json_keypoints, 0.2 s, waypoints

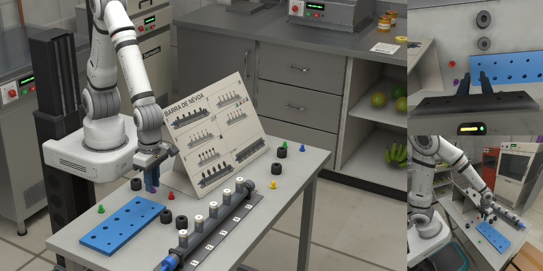R 416 -198 86, 0 1 -100, 0 -100 -1, 23. Camera 1303 -1326 987, -47 75 -46, 85 53 -1
{"arm": {"points": [415.8, -198.6, 205.8, 415.7, -176.4, 85.9, 415.9, -219.4, 85.7]}}

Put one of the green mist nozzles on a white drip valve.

{"arm": {"points": [372.8, -230.9, 197.6, 371.9, -208.9, 77.7, 372.1, -251.9, 77.5]}}
